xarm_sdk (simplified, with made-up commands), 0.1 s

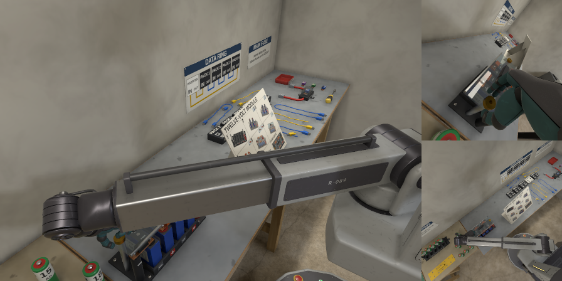R 590 469 151, 0 -1 -100, 10 -100 1, 38, tips 15 21 122, 24 73 123, 6 74 123, -9 31 77, -18 32 69. Base. Camera 128 723 762, 46 -69 -55, -83 -55 0
arm.set_servo_cartesian([589.8, 469.2, 151.5, 179.4, -0.1, 5.6])
arm.set_gripper_position(344)
arm.move_thumb(14.7, 21.1, 121.6)
arm.move_index(23.7, 73.4, 122.9)
arm.move_middle(6.1, 74.3, 123.4)
arm.move_ring(-9.0, 31.3, 77.0)
arm.move_little(-18.5, 32.3, 68.6)
base.move(0.0, 0.0, 0.0)

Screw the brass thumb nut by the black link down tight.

arm.set_servo_cartesian([589.9, 469.2, 155.6, 179.7, -0.2, 6.9])
arm.set_gripper_position(385)
arm.move_thumb(14.7, 17.6, 121.6)
arm.move_index(23.7, 77.4, 122.9)
arm.move_middle(6.1, 77.8, 122.4)
arm.move_ring(-9.2, 31.6, 77.7)
arm.move_little(-18.3, 32.7, 70.4)
base.move(-0.1, 0.0, 0.0)
